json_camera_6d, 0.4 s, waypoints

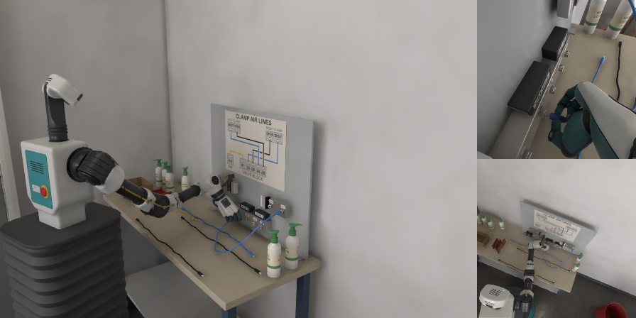R -11 286 1846, 24 70 67, 57 45 -69, 0, tips 17 37 106, 19 58 109, 6 45 63, -10 43 56, -22 42 51. Base. Camera 809, 0 -97 -26
{"arm": {"position": [-0.011, 0.286, 1.846], "rotation": [0.786, -0.547, 0.289, 0.568, 0.454, -0.687], "gripper": 0.000, "thumb": [0.017, 0.037, 0.106], "index": [0.019, 0.058, 0.109], "middle": [0.006, 0.045, 0.063], "ring": [-0.010, 0.043, 0.056], "little": [-0.022, 0.042, 0.051]}, "base": [0.000, 0.000, 0.000]}

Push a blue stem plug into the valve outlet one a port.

{"arm": {"position": [-0.002, 0.282, 1.852], "rotation": [0.833, -0.518, 0.195, 0.468, 0.470, -0.748], "gripper": 0.000, "thumb": [0.021, 0.056, 0.093], "index": [0.022, 0.039, 0.095], "middle": [0.006, 0.044, 0.063], "ring": [-0.011, 0.043, 0.056], "little": [-0.021, 0.042, 0.051]}, "base": [0.000, 0.000, 0.000]}
